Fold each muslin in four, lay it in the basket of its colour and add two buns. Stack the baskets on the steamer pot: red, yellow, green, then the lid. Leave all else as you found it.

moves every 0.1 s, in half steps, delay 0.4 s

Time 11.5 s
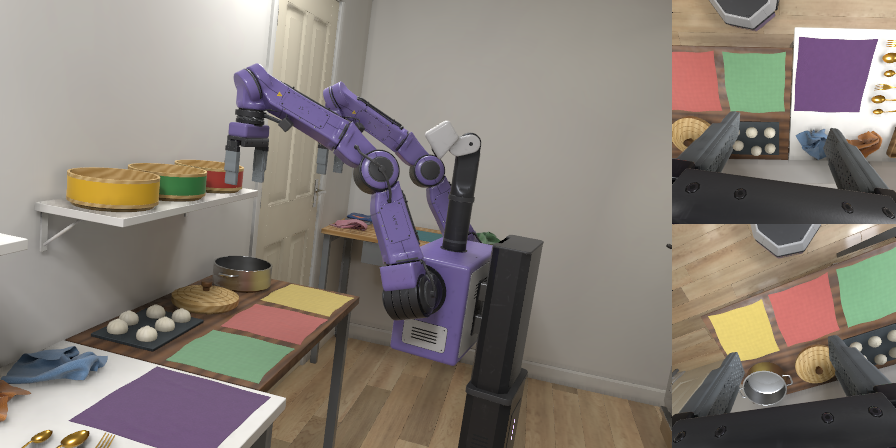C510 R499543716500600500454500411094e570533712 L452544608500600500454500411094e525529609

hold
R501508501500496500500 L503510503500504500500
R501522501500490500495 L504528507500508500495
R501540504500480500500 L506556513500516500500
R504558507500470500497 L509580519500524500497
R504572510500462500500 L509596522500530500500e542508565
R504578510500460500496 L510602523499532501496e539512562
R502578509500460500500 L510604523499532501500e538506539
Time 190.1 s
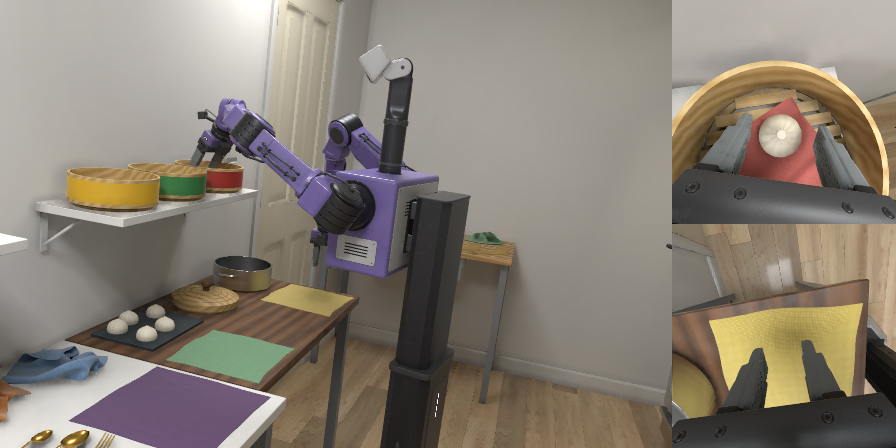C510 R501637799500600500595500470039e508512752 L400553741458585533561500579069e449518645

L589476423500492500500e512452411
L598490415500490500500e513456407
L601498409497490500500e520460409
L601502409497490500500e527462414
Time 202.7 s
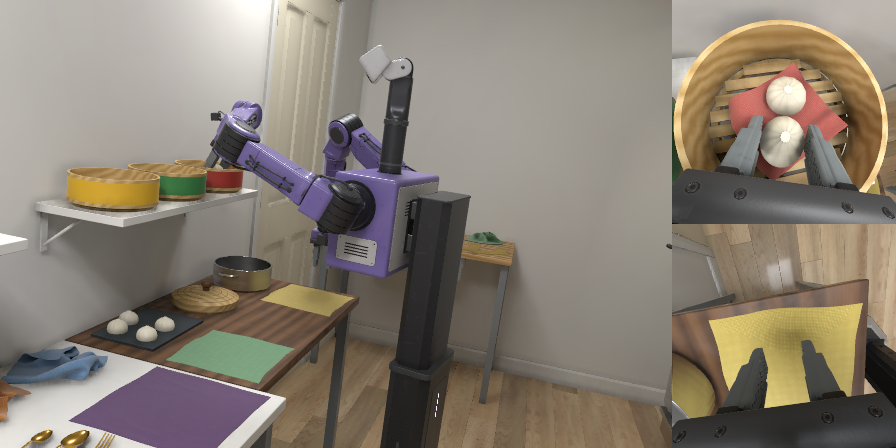C510 R501637799500600500595500470039e508512752 L410554734456583535561500579047e442523632

L500512500
hold
hold
hold
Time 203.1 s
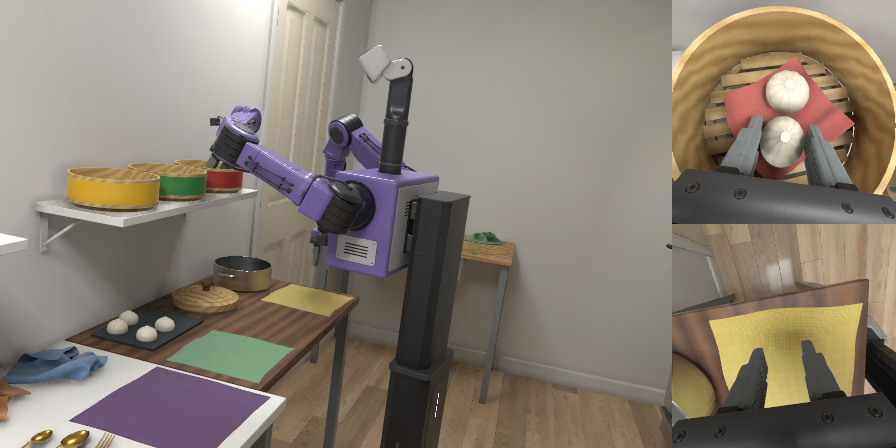C510 R501637799500600500595500470039e508512752 L410558734456583534561500579047e441525632

L500500500500500500510
L500500500500500500509
hold
hold
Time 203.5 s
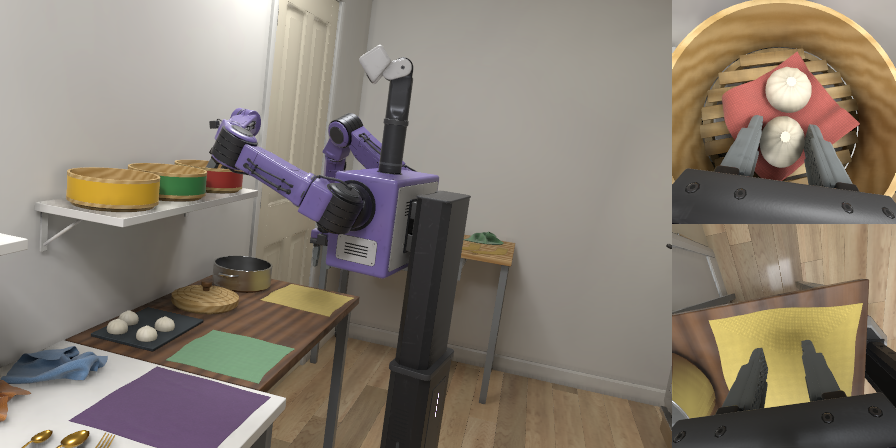C510 R501637799500600500595500470039e508512752 L410560734457584534561500579047e441526632

L501498499500500500508
hold
L499496499500500500510
L499496499
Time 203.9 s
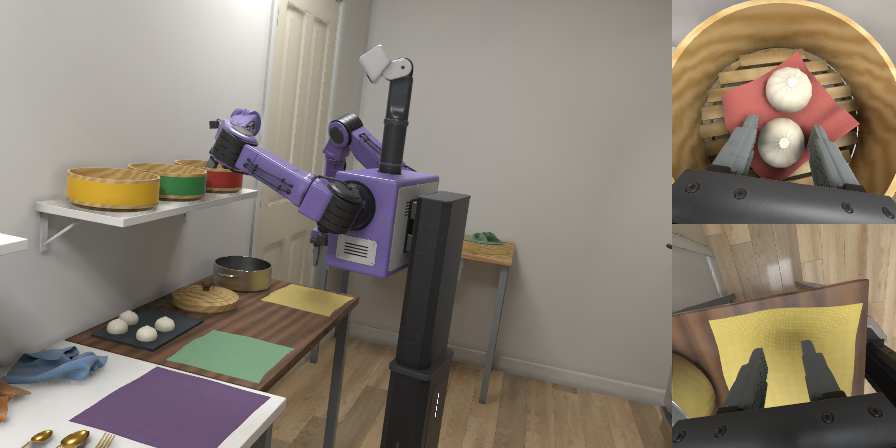C510 R501637799500600500595500470039e508512752 L410560734457584534561500579056e441526632

L500496500
hold
hold
hold
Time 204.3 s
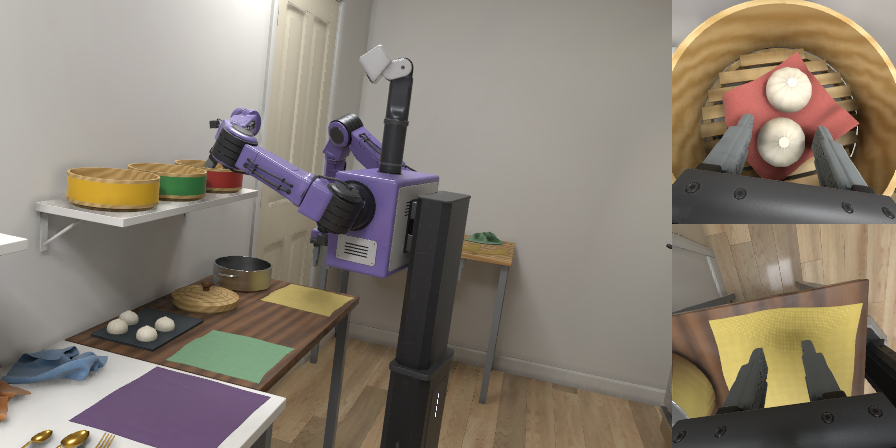C510 R501637799500600500595500470039e508512752 L410559734457584534561500579066e441526632

L503486497
L507472493
L513452488
L521440484
L529434482
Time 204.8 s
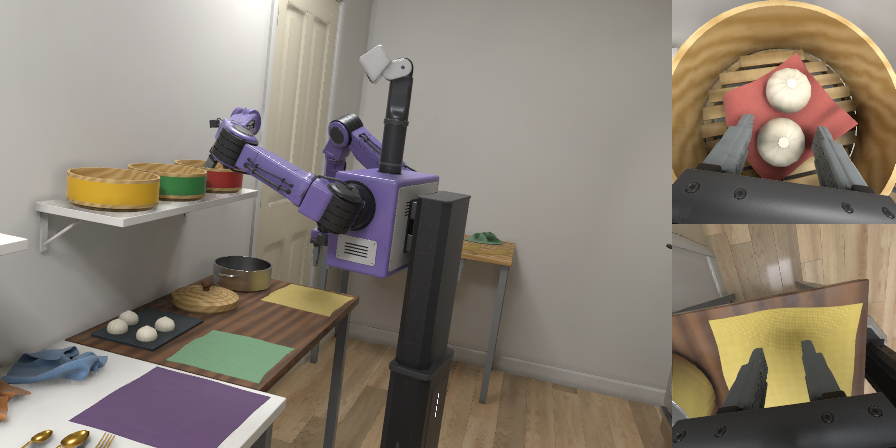C510 R501637799500600500595500470039e508512752 L410559734457584534561500579066e441525632

L538438479e513470488
L548450478502492493500e513472488
L556464479505484488496e515472487
L568478480508474482500e518466484
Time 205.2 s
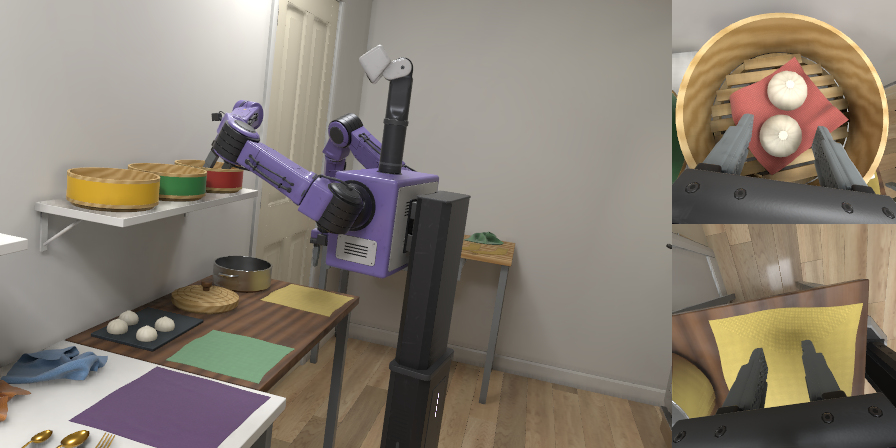C510 R501637799500600500595500470039e508512752 L412552732457584534561500579066e442522631

L578490479511470479500e518466484
L586496479511466479500e519466483
L590500478513466478496e521468484
L590502478510466478500e522468483
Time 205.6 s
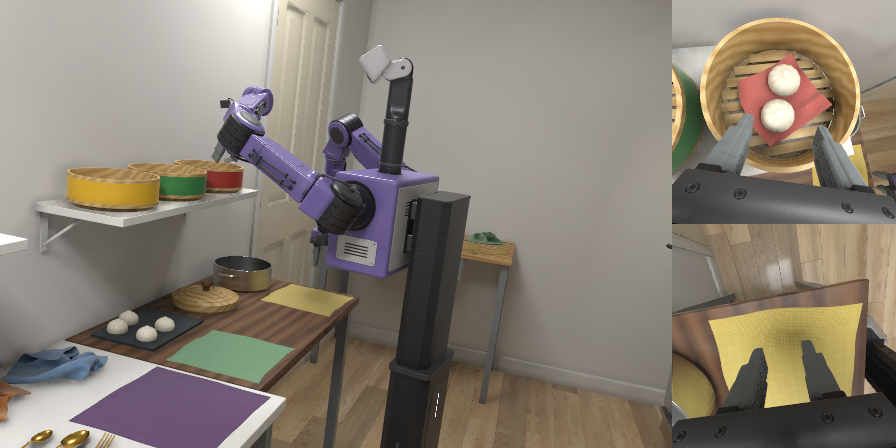C510 R501637799500600500595500470039e508512752 L420543729458584533558497582062e445516629

L589504479511468477500
L583510482511468477500
L579518486511468477496
L571530492507466478500
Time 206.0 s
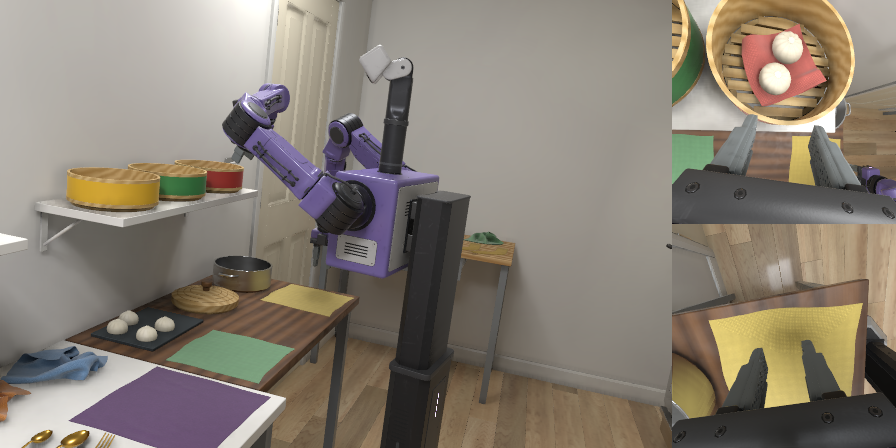C510 R501637799500600500595500470039e508512752 L434541725462587532540485590058e448511626

L561544499504464480500
L551560508501464480500e513492529
L539576516500464482497e508500539
L531586523497464481500e505506547
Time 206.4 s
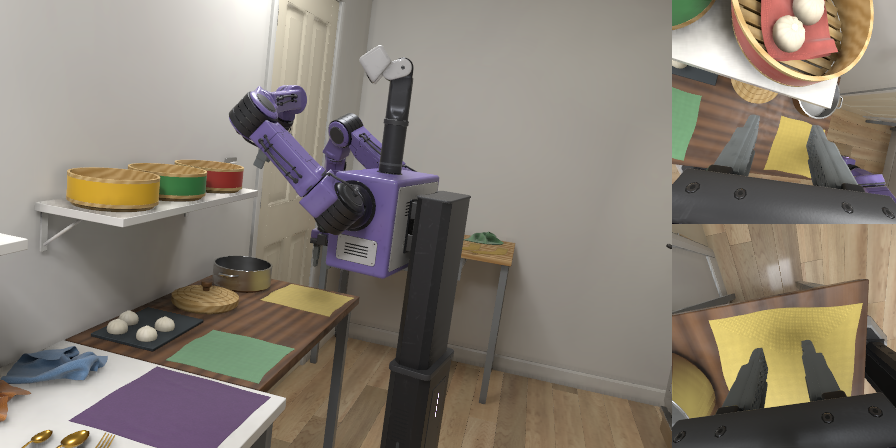C510 R501637799500600500595500470039e508512752 L449543722468589531518474595054e452505623

L526594525498464483500e506508554
L526596525498462483500e504512555
L526596525498462483496e504518555
L526594525497462481500e504520558
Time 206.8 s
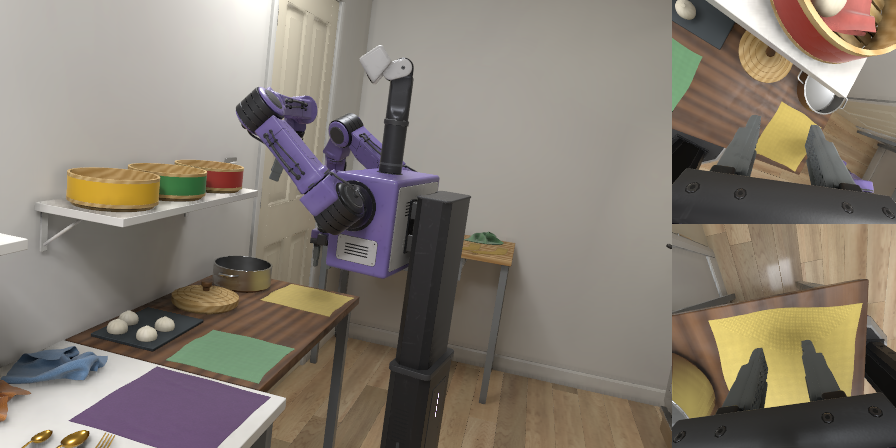C510 R501637799500600500595500470039e508512752 L459552723472592526494471596051e455503627

L526594525497464481500e505524560
L525594528498464483500e505528560
L527596527498464483497e505532557
L525594528498464483500e505536557
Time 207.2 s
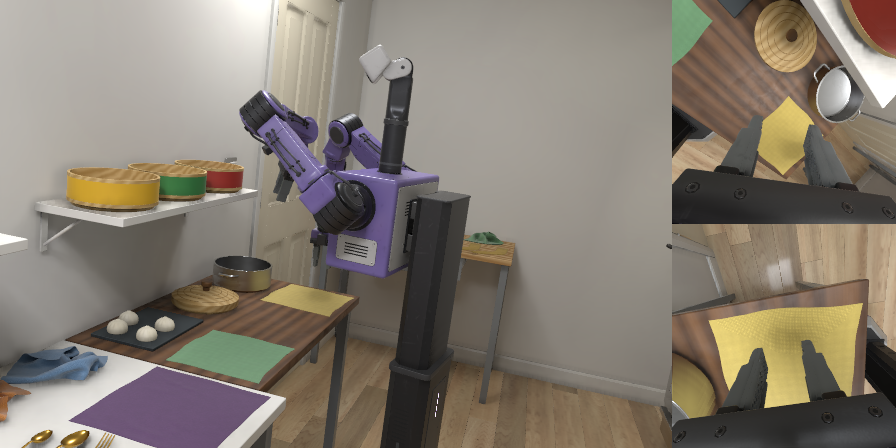C510 R501637799500600500595500470039e508512752 L463569727477595518469475592047e456505636

L526594525498464483500e505540557
L527594527498462483500e506544554
L527594527498462483500
R501504501500502500500 L525596528498464486500
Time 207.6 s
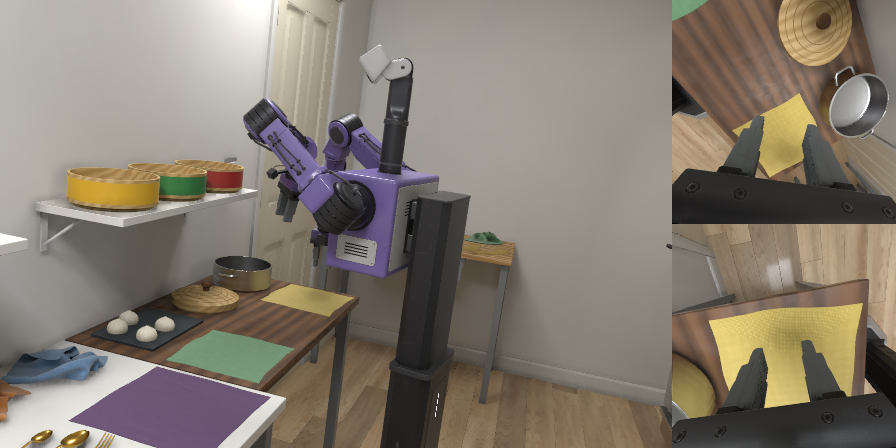C510 R501637799500600500595500470039e508512752 L468586732484598512447481583044e456510647

R501510504 L525596528498468489497
R504520507500504500500 L525598528498472491500
R504524510501504499500 L525600528497476494500e520562555
R504528510501504499500 L524602530496476496500e514580552
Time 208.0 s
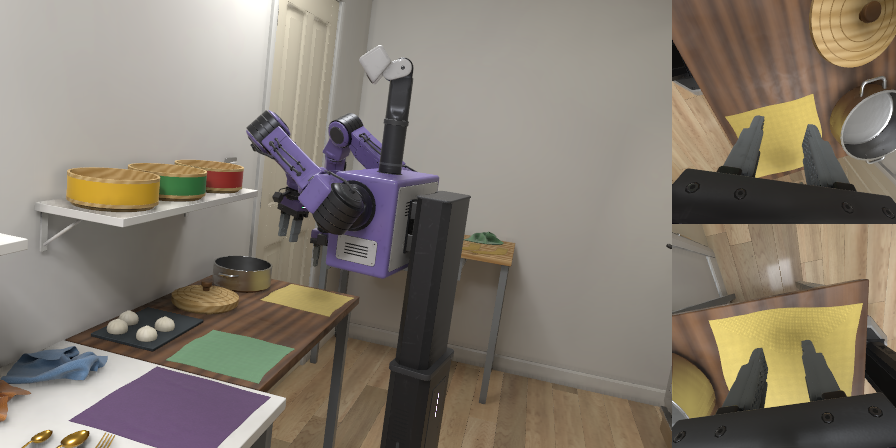C510 R501637799500600500595500470039e508512752 L472603737492599507428489568044e458517657

R504528510500504500500 L524602530495476497500e505600541
R505528509500504500500 L523602528495476497500e504616537
R505530509500506500500 L523602525497476497500e501624526
R504532507e495516512 L520592522499480499500e508616517
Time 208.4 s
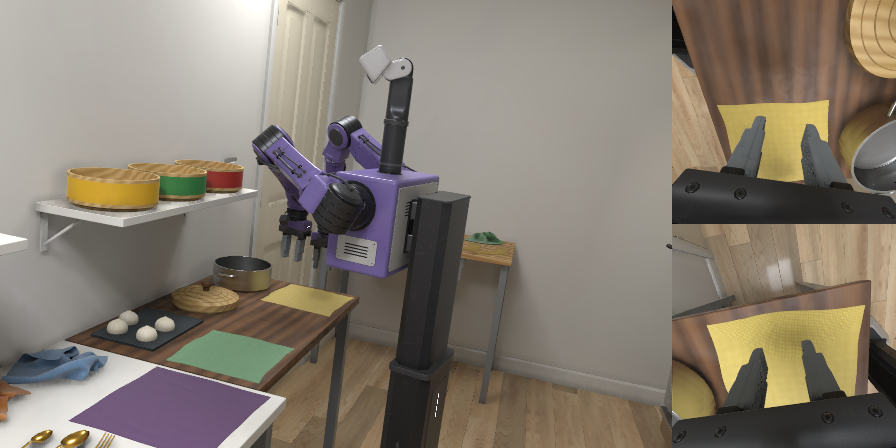C510 R502639800500600500595500468039e507514754 L477620742497600504416495554041e461526667

R503538506e499526525 L515582516499486499500e509604510
R501542504 L507570510e510588502
R501548501 L504562504e509574498
R501544501 L501550501e507558496
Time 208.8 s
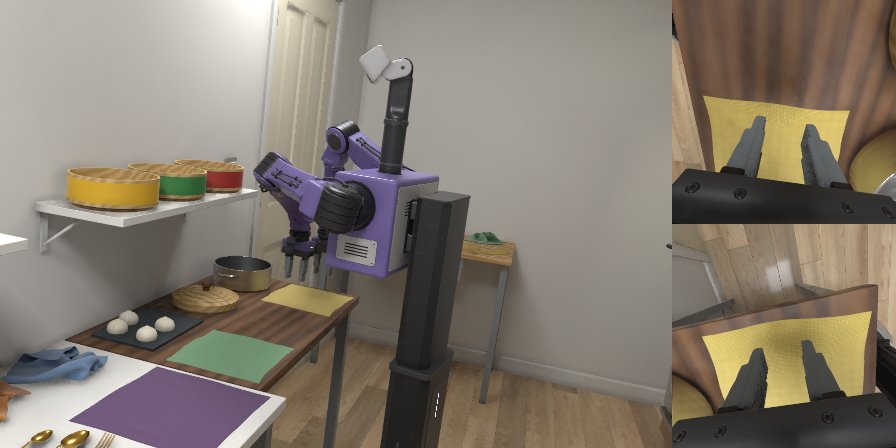C510 R503644802500600500594500466039e507518757 L481638747499600500409499541041e462545674

R500536500 L500538500e507542499
R500522500 L499522499e503524497
L500510500
hold
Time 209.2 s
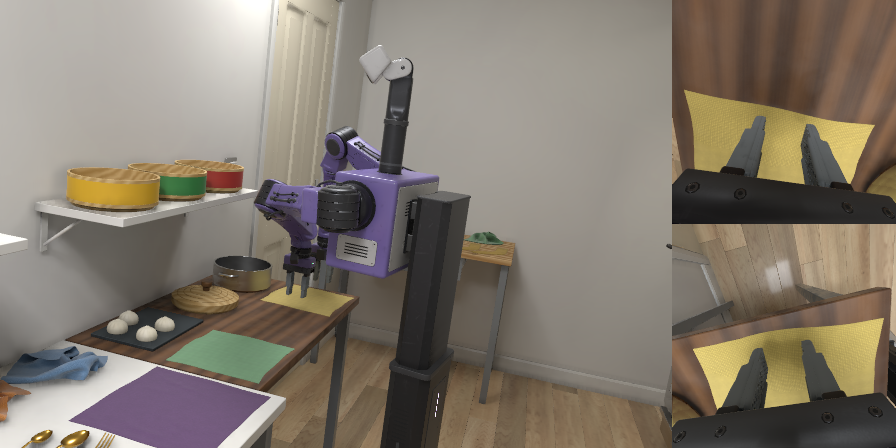C510 R503652803500600500594500465039e506523762 L483652749500600499407500536041e464562675

hold
hold
R500502500 L500502500
R500504500 L500504500
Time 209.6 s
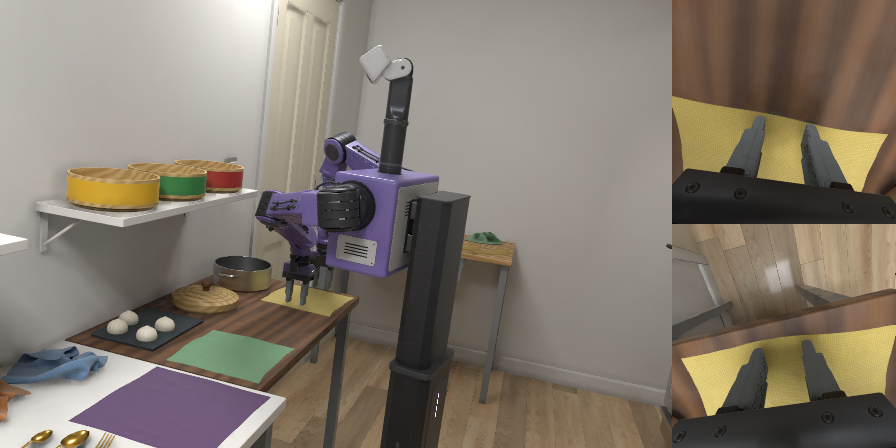C510 R503657803501600500594500465039e506527764 L483657749500600500407500536041e465568675

R501508499 L500510500
R500512500 L501512501
R500514500 L503514500
R500514500 L501512501
R501510499 L500510500
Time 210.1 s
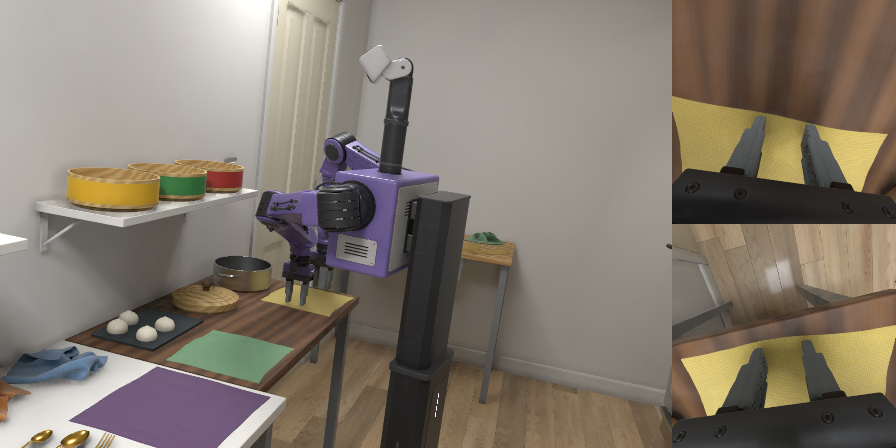C510 R503657803500600500594500465039e506527764 L483657750500600500407500536041e465568675

R501508499 L500508500e502514496
hold
R500502500
L500502500500498500497
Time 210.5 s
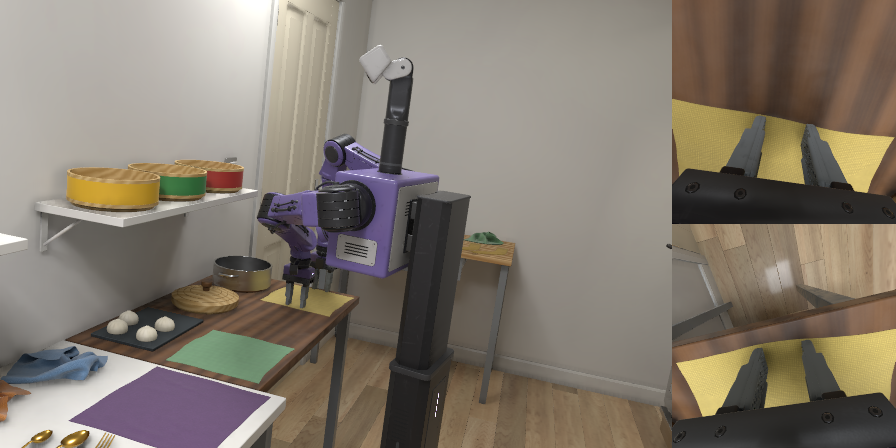C510 R503659803500600500594500465039e506529765 L483659750500600500407500536041e466569675

hold
hold
hold
hold
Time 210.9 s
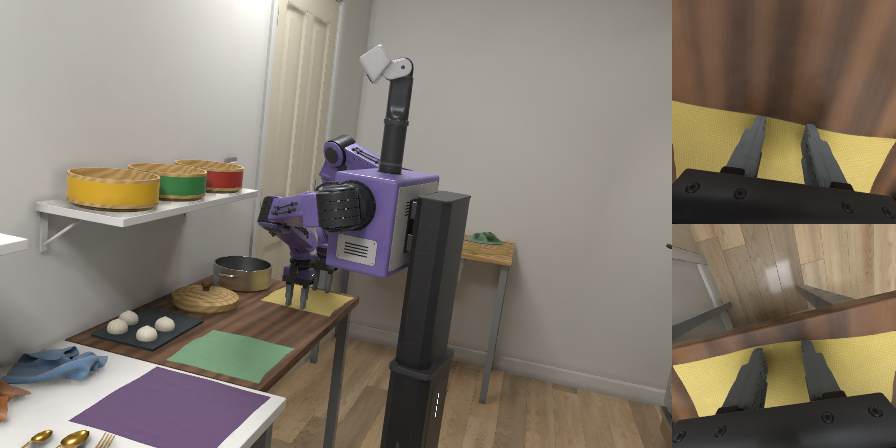C510 R503660803500600500594500465039e506530766 L483660750500600500407500536041e466571675

R500502500500500500492 L500502500500500500494
hold
hold
hold
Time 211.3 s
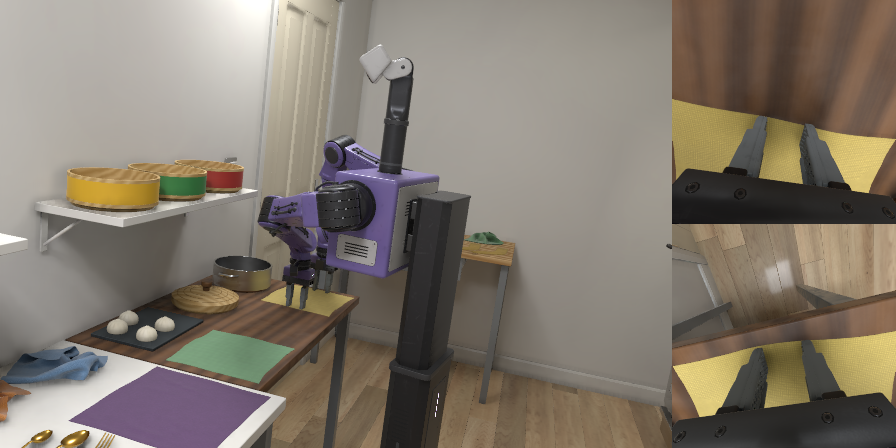C510 R503660803500600500594500465039e506530766 L483660750500600500406500535038e466571675

R500502500500500500493 L499502501500500500492
hold
hold
hold
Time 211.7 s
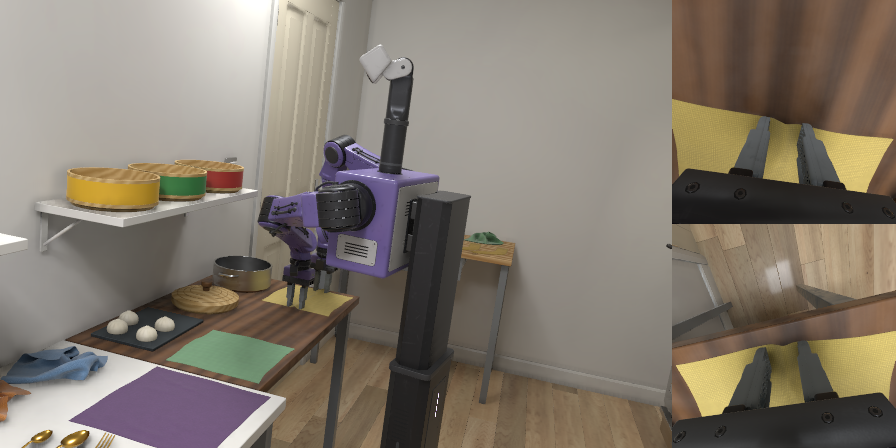C510 R503660803500600500594500465032e506530766 L483660750500600500406500535032e466571675

R500502500500500500494 L500502500500500500494
hold
hold
hold
R500502500500500500492 L500502500500500500493
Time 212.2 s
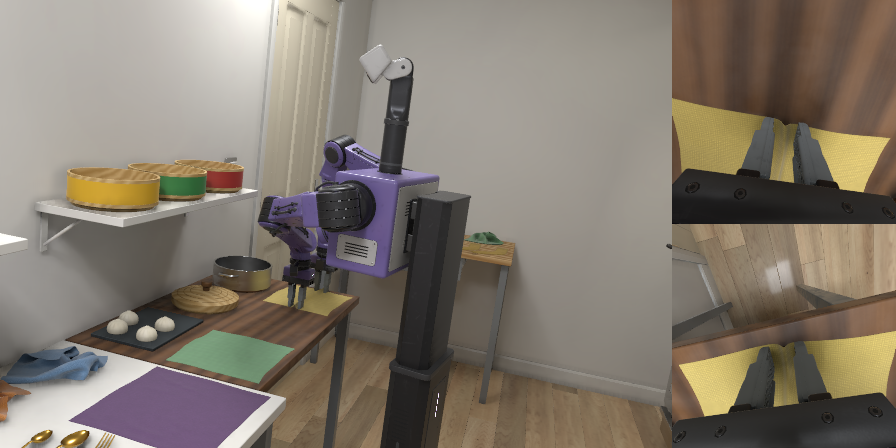C510 R503660803500600501594500465019e506529766 L483660750500600500406500535018e466571675

hold
hold
hold
R500502500500500500497 L499502499500500500496
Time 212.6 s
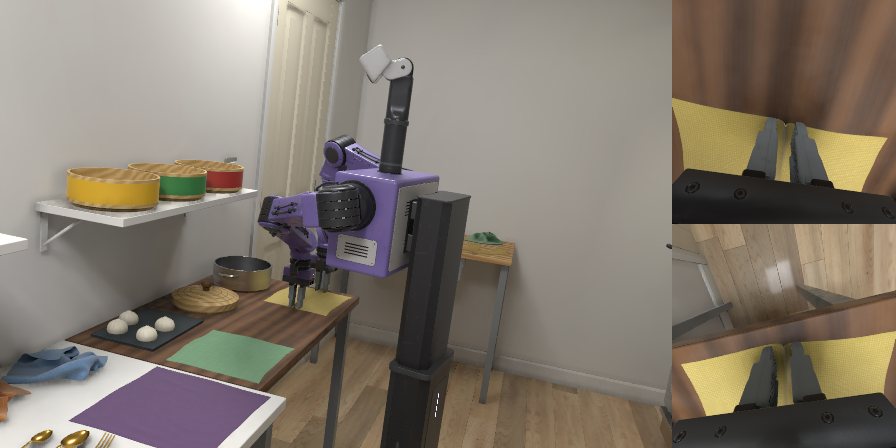C510 R503660803500600501594500465011e506529766 L483660750500600500406500535012e466571675

R500502500500500500497
hold
L499502501
R500502500500500500495 L499502501500502500495
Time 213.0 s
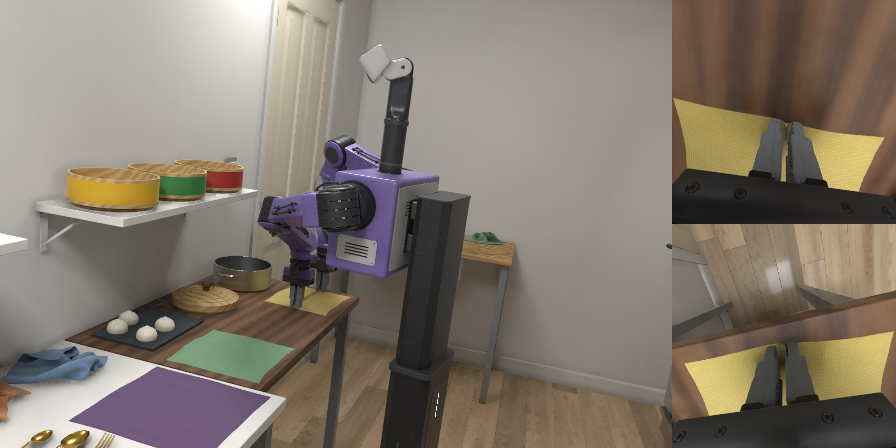C510 R503660803500600501594500465007e506529766 L483660750500600500406500535006e466571675

hold
hold
hold
hold
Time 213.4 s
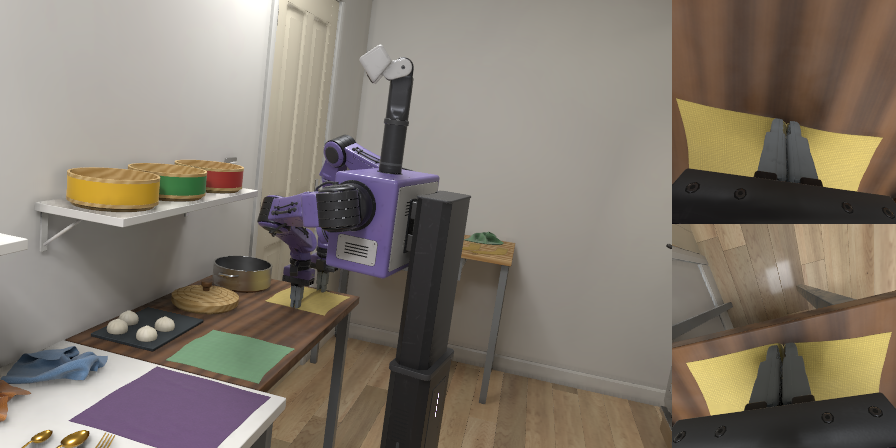C510 R503660803500600501594500465002e506529766 L483660750500600500406500535002e466571675

hold
hold
R499500501
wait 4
Re511496512
Re520492522
Re528488528
R500498500e527490527 L500498500
R499490499e522484515 L499490499
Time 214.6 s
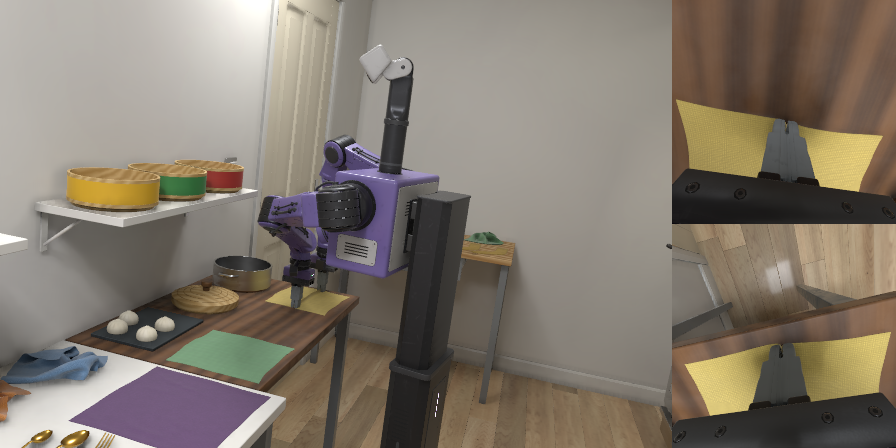C510 R503660803500600501594500465002e506529766 L483660750500600500407500536002e466571675

R497476500e513478502 L496478498500498500500
R493460498e506468486 L493460498
R490446498 L493448495
R490440495 L493440495
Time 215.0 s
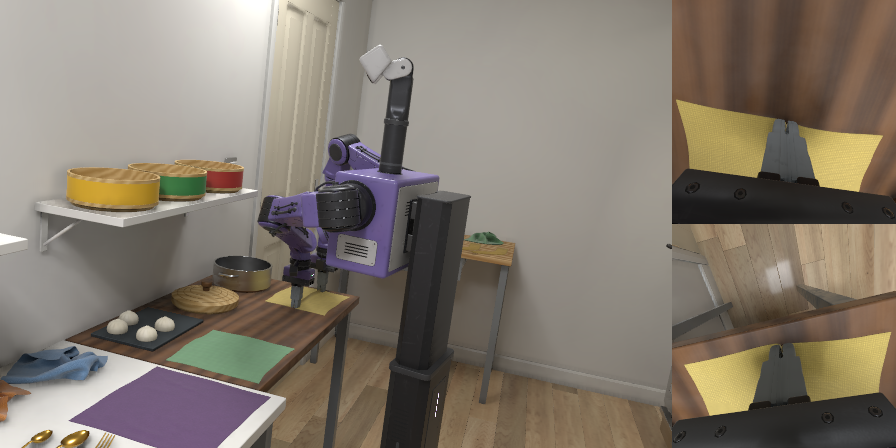C510 R503660803500600501594500465002e510528770 L483660750500600500407500536002e466571675

R490440495 L492438494
R489440494500498500500 L489438494
R484442491 L486440488499498501500e475466485
R478440485499498499500 L481442482
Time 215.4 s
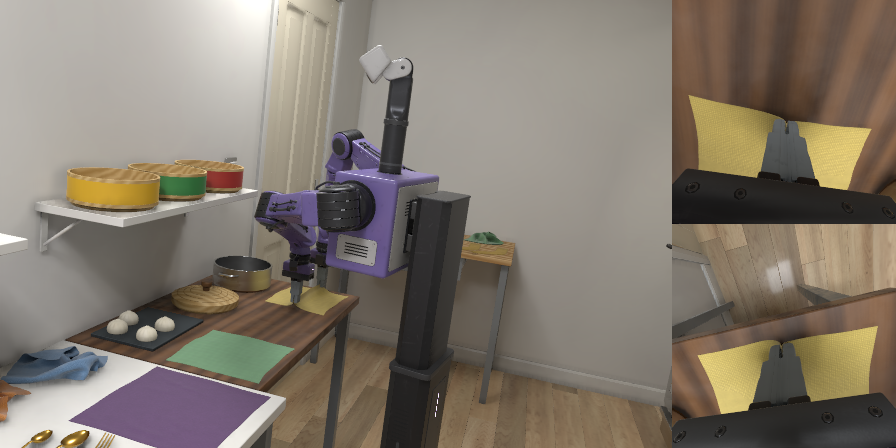C510 R502654803500600501594500465002e512523769 L482654750500600500406500535002e464567674

R471442477499496499500 L477442475500496500500
R466444468 L471446467500496500500
R465452461500496500500e499468448 L470452460
R462460451e498474450 L466462450499496499500
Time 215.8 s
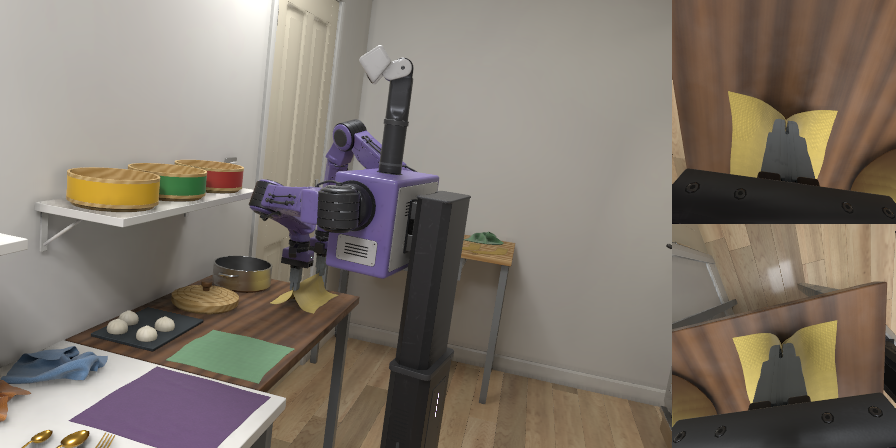C510 R500644802500600501594500465002e512515762 L481644749500600500406500535002e460560672

R461472444e494480446 L465470443
R461484436500498500500e487488444 L462482434
R458494430e485494444 L464494427
R460498426500498500500 L463500426
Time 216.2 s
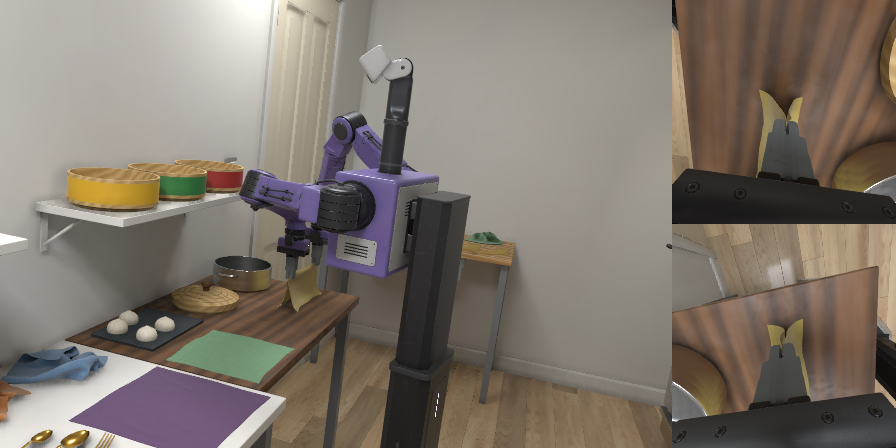C510 R495634797501600501594500467002e511509753 L476634743499600500405499533002e453553667

R461500427 L464502424499498501500e461492430
R463502429499498501500 L466502426
R464502430e495500459 L467502427
R468502440e500494476 L471500440
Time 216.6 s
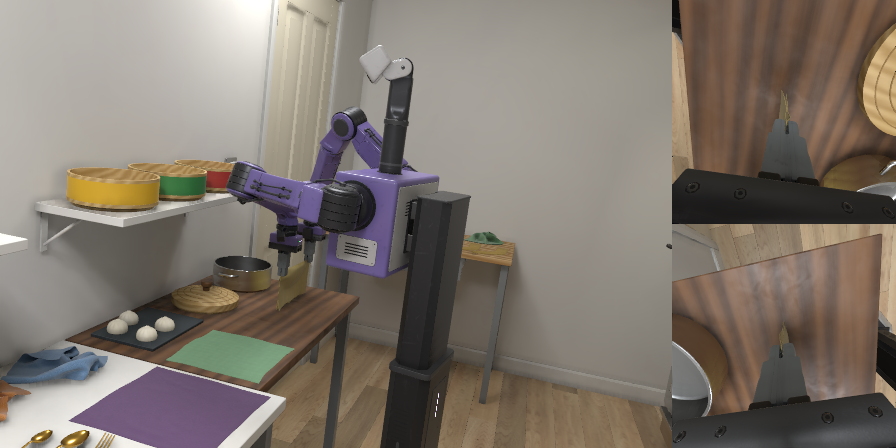C510 R488630786500600501595500468002e509506743 L470630733500600500405500531002e445548657

R476500455500498500500e503494492 L478500455499498499500
R486500475 L489500475
hold
hold
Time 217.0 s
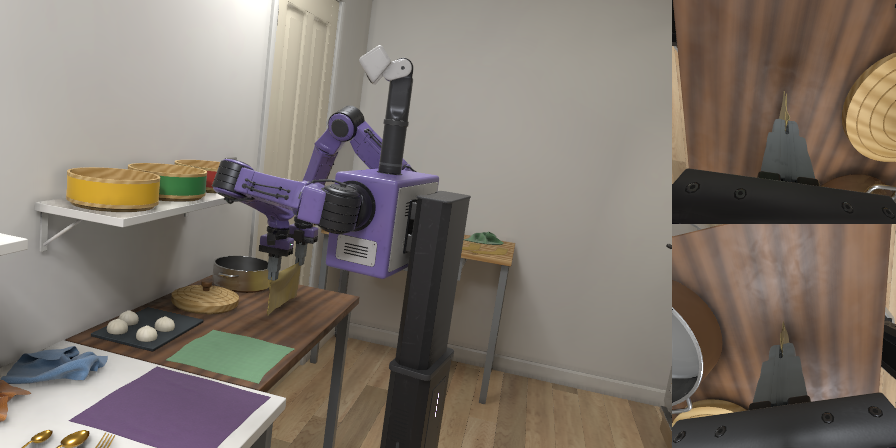C510 R481630773500600501595500469002e507506733 L464630719499600500405499531002e439547645

L500500500
hold
R501500499
hold
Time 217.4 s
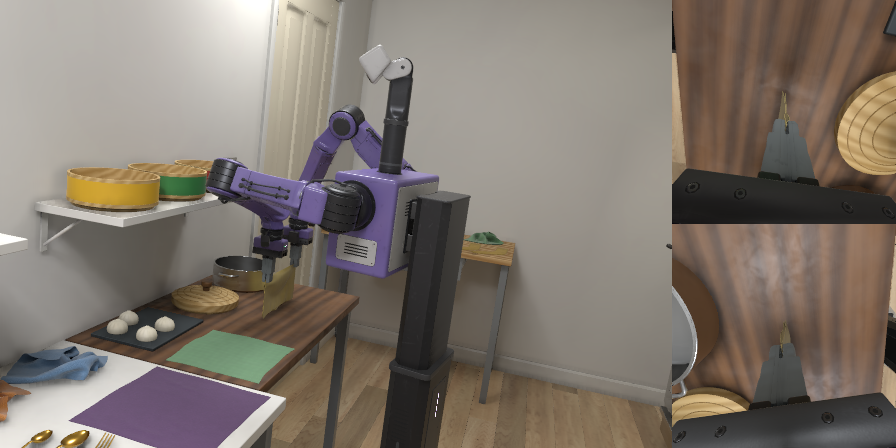C510 R478630767500600501595500470002e508505732 L461630714500600500405500530002e437546639

hold
hold
hold
hold
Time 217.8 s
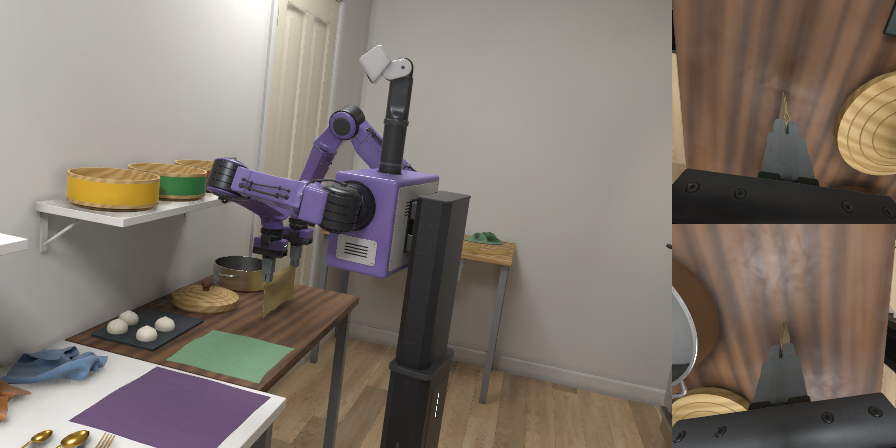C510 R478630768500600501595500470002e508505732 L461630714500600500405500530002e437546639

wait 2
R506506497501500501500 L506506497501500501500
R513512496501500504500 L513512496501500504500
R523520493501500507500 L523522493502500509500
R529526490502500509500 L530526492504500510500
R533530489504500510500 L534530491504500510500
R536532489505500512500 L535532488504500510500e506510519
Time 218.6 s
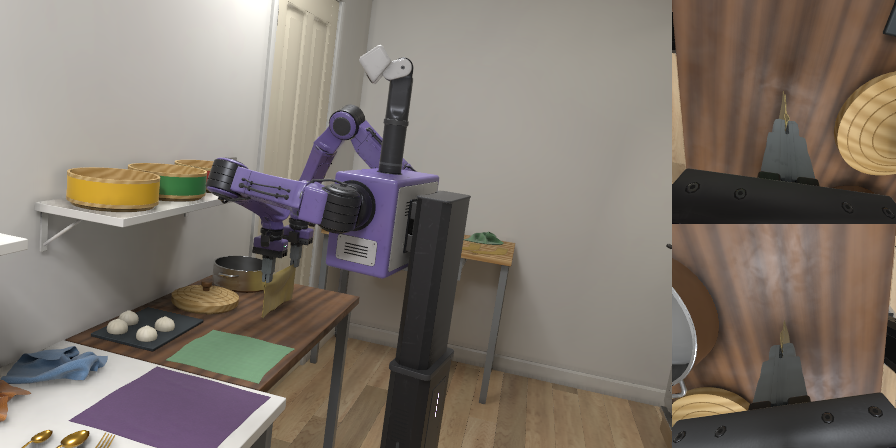C510 R478631767500600501595500470002e508505732 L461631714500600500405500530002e437546639

R536532489504500513500 L535532488504500513500e506508519
R536532489504500513500 L535532488504500513500e509508525
R536532489504500513500 L536530489505500514500e511504528
R536530489505500514500 L536530489504500513500e511506528
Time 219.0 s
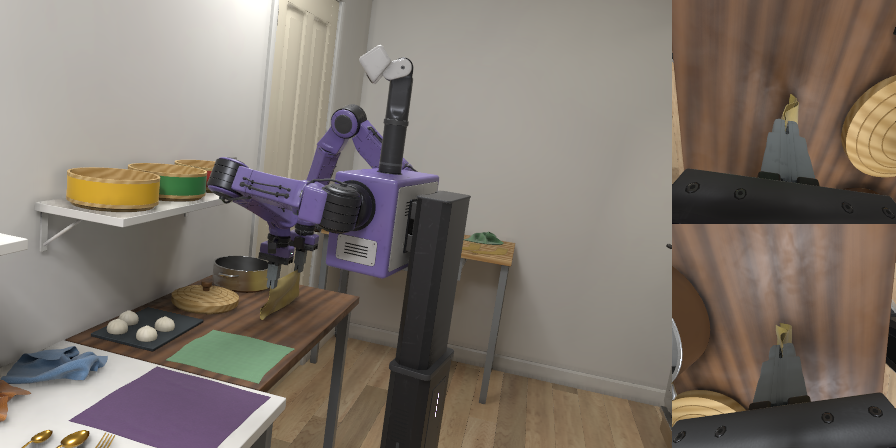C510 R483635766495600502595505470002e509504737 L466635712494600501405494530002e438546641

R536532489505500514500e552532612 L535532488505500514500
R533532489504500513500e553542613 L533532489504500513500
R532534490504500513500e550550606 L532534490504500513500
R532534490505500512500e546558593 L532534490504500513500
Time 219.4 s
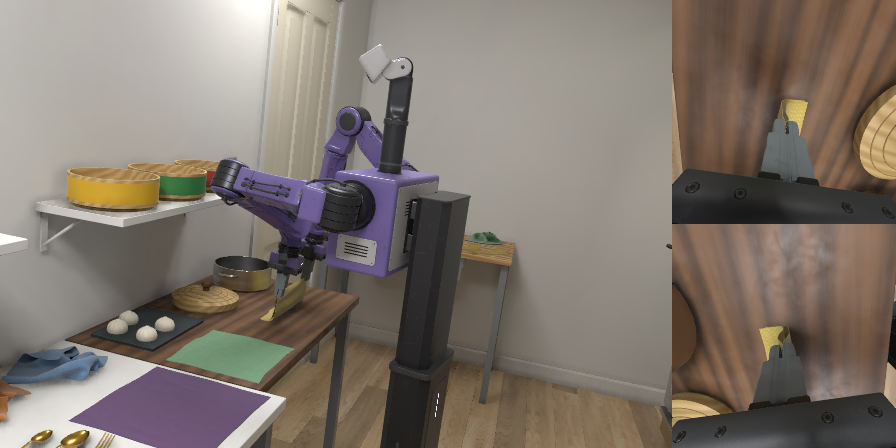C510 R489640764487599504594513470002e514505752 L472640710487599504405486529002e439547645

R530536489504500513500e545564583 L530536489504500513500
R529536490504500513500e543566572 L530536489505500512500
R529538490504500510500e535566560 L529538490504500510500
R527536492504500507500e529562547 L527538492
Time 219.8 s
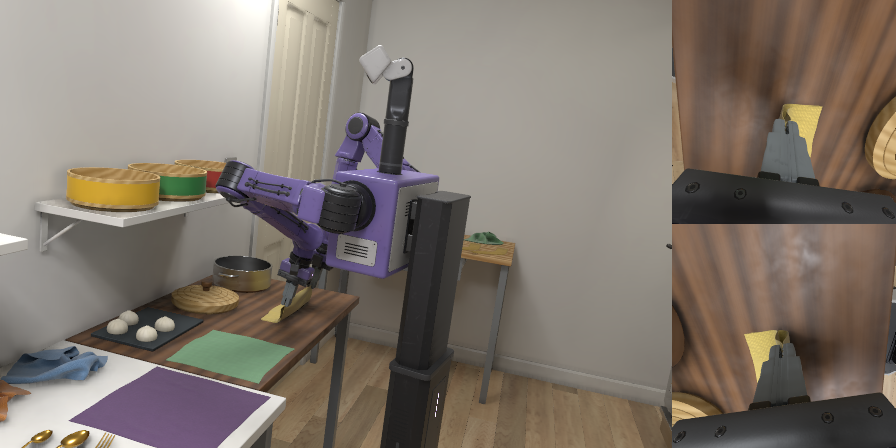C510 R495646762480598507593522471002e523511771 L478646708479598506407478529002e442549651

R522532491e515550532 L523534493
R516526494e506536519 L516526494
R510516496 L510514496
hold
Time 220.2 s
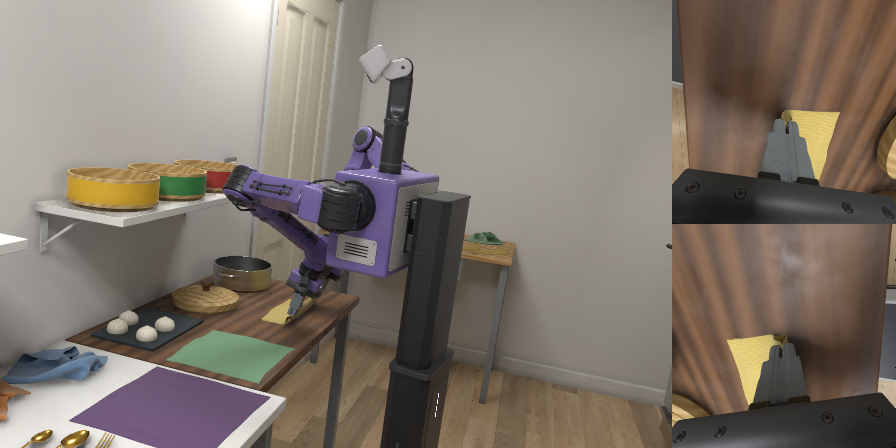C510 R500653761472596509591529471002e530522784 L483653707472595509409470528002e446552657

L501502499
hold
hold
R501498499497500497510 L504500499500500497510
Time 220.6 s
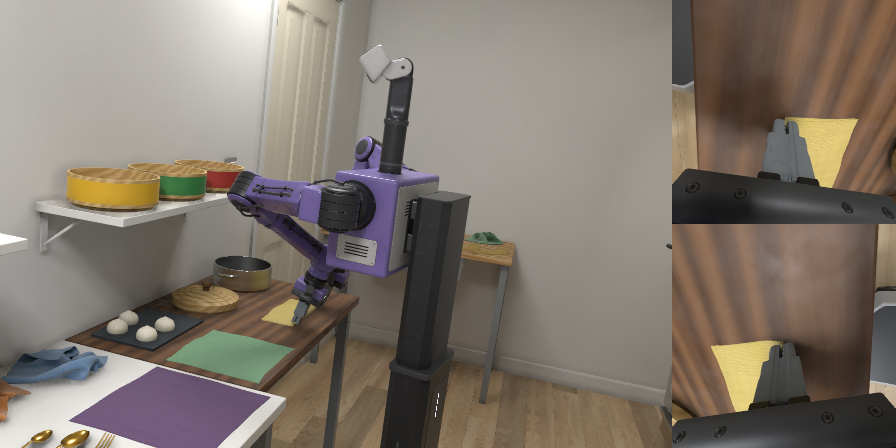C510 R504658760471595510591531472002e532530788 L486658706470595509409469528002e448556660

R507498496496500493522e497492494 L509498498499500493522
R514498495496500487500e485482486 L514498495496500487500
R520498493494500481532 L519496494494500481510
R525496491493500477500 L525496491491500475500
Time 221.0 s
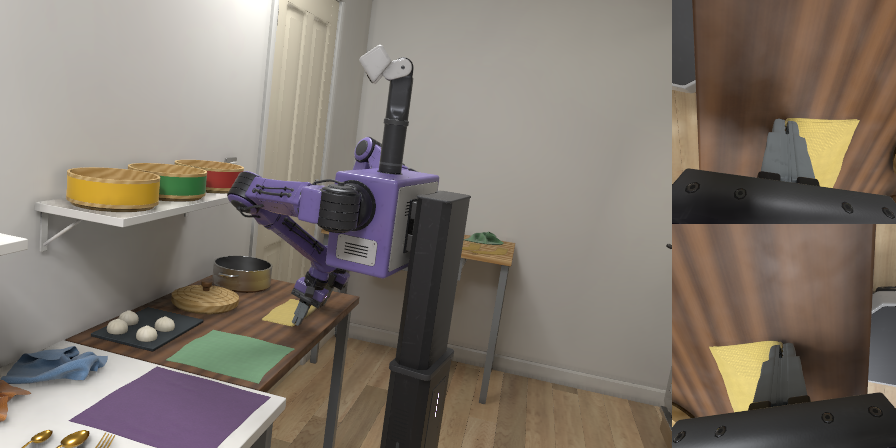C510 R504658760471595510591531471002e532530788 L487658706471595509409469528003e448556661

R529492490492500473538 L529492490492500473506
R529478490492500470500 L528478489490500471500e480504469
R523462493492500473504 L523462493492502473506e479492468
R511450501494500478500 L508452500493508480500e480486469
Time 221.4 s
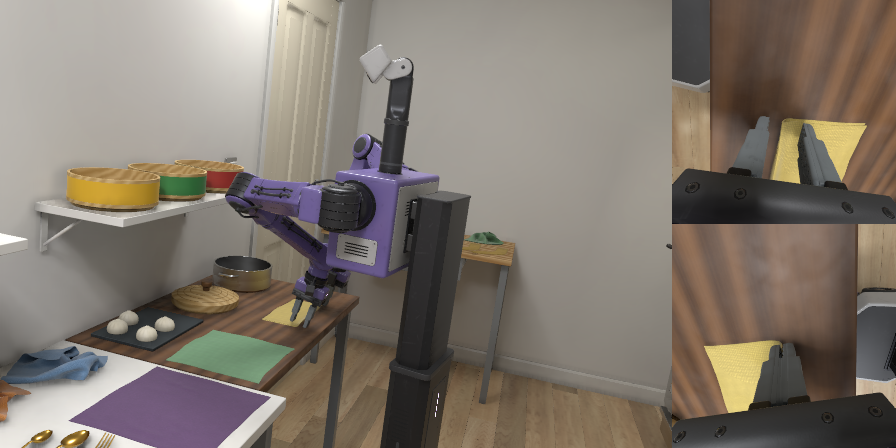C510 R506658759479598507593522471010e530527786 L489658705478597506407478529034e447557659

R504448510497500484500 L498452510495514486504
R500460518 L492462518496526493500
R500474521 L489476523497538497504
R501484526501500499500 L490486528500544500500
